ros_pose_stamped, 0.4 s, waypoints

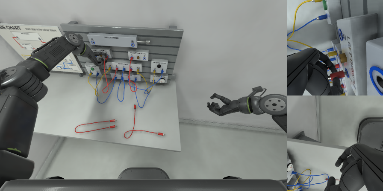R 427 -304 200, 66 74 -15, -20 -2 -98, 15, tips 14 20 91, 14 58 92, 5 37 62, -9 34 55, -18 33 50. L 714 217 235, 42 -87 -26, 6 -25 97, 2, tips 13 -29 90, 16 -48 92, 5 -38 52, -9 -36 47, -18 -35 43. Base. Head 0 52. Camera 128 -1 613, 62 0 -78, 0 -100 0
right_pose: {position: {x: 0.4269, y: -0.3037, z: 0.2002}, orientation: {x: -0.689, y: 0.315, z: -0.191, w: 0.624}}
right_gripper: {position: 0.0147}
right_thumb: {thumb_x: 0.0140, thumb_y: 0.0203, thumb_z: 0.0907}
right_index: {index_x: 0.0140, index_y: 0.0584, index_z: 0.0916}
right_middle: {middle_x: 0.0051, middle_y: 0.0369, middle_z: 0.0624}
right_ring: {ring_x: -0.0087, ring_y: 0.0341, ring_z: 0.0554}
right_little: {little_x: -0.0181, little_y: 0.0329, little_z: 0.0500}
left_pose: {position: {x: 0.7139, y: 0.2168, z: 0.2353}, orientation: {x: 0.777, y: 0.154, z: 0.153, w: 0.591}}
left_gripper: {position: 0.0016}
left_thumb: {thumb_x: 0.0131, thumb_y: -0.0288, thumb_z: 0.0900}
left_index: {index_x: 0.0162, index_y: -0.0478, index_z: 0.0921}
left_middle: {middle_x: 0.0051, middle_y: -0.0382, middle_z: 0.0524}
left_ring: {ring_x: -0.0088, ring_y: -0.0359, ring_z: 0.0467}
left_little: {little_x: -0.0182, little_y: -0.0347, little_z: 0.0428}
base: {forward: 0.0000, left: 0.0000, turn_left: 0.000}
head: {pan: -0.001, tilt: 0.900}

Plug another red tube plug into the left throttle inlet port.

right_pose: {position: {x: 0.4273, y: -0.3036, z: 0.2001}, orientation: {x: -0.690, y: 0.315, z: -0.192, w: 0.623}}
right_gripper: {position: 0.0145}
right_thumb: {thumb_x: 0.0140, thumb_y: 0.0202, thumb_z: 0.0907}
right_index: {index_x: 0.0146, index_y: 0.0584, index_z: 0.0919}
right_middle: {middle_x: 0.0050, middle_y: 0.0361, middle_z: 0.0616}
right_ring: {ring_x: -0.0087, ring_y: 0.0341, ring_z: 0.0555}
right_little: {little_x: -0.0179, little_y: 0.0329, little_z: 0.0501}
left_pose: {position: {x: 0.7239, y: 0.2148, z: 0.2373}, orientation: {x: 0.777, y: 0.153, z: 0.157, w: 0.591}}
left_gripper: {position: 0.0000}
left_thumb: {thumb_x: 0.0171, thumb_y: -0.0487, thumb_z: 0.0770}
left_index: {index_x: 0.0193, index_y: -0.0278, index_z: 0.0771}
left_middle: {middle_x: 0.0051, middle_y: -0.0382, middle_z: 0.0523}
left_ring: {ring_x: -0.0090, ring_y: -0.0361, ring_z: 0.0465}
left_little: {little_x: -0.0179, little_y: -0.0347, little_z: 0.0429}
base: {forward: -0.0001, left: -0.0005, turn_left: 0.000}
head: {pan: -0.002, tilt: 0.897}
